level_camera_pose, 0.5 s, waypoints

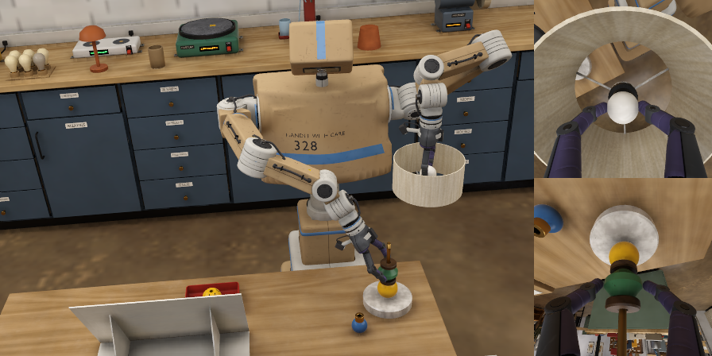R 252 1207 1508, 53 83 -21, 37 0 93, 58, tips 0 -37 146, 0 37 147. L 395 997 1685, -1 100 0, 39 0 92, 40, tips 0 29 146, 0 -28 147. Base. Camera 1328, -4 51 86, 100 7 0
R563802627553583479537500593058t500500500i500500500 L599749671499600500539500592040t500500500i500500500 B500500500

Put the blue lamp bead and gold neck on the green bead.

R562801627553583479537500593067t500494500i500504500 L599749671500600500539500592025t500482494i500525492
